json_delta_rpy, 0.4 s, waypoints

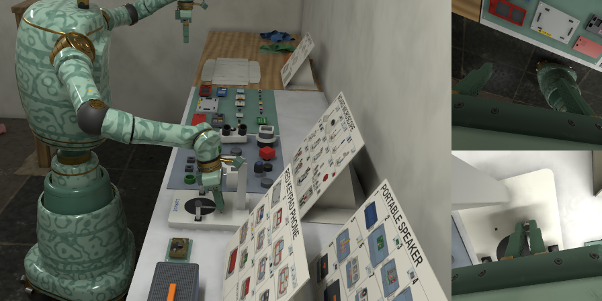R 512 -526 50, 24 -3 -97, -13 -99 0, 11. L 437 457 294, 0 0 -100, 0 -100 0, 110. Base. Camera 388 -1740 826, 10 89 -44, 99 -10 3

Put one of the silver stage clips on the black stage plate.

{"right": {"position": {"x": 0.7, "y": 1.4, "z": 0.5}, "grip": 0.00}, "base": {"forward": 0.1, "left": 0.1, "turn_left": 0.0}}
